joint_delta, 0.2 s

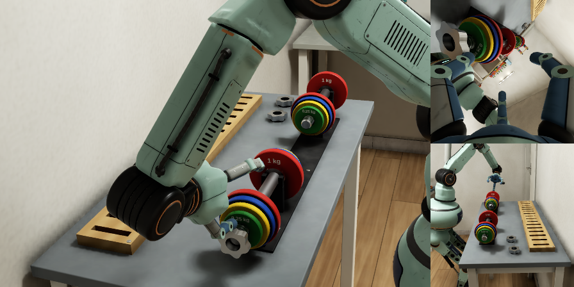R joints -47 37 97 -39 102 149, 318 160 171, -7 -92 -39, 17 -40 90, 105, tips 0 -61 147, 52 30 146, -52 30 146. Torso joints 245. Base. Camera 1 927 635, 36 -83 -42, -93 -37 -6

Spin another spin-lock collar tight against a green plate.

R487502531515480528499t500500500i500500500m500500500 B500500500
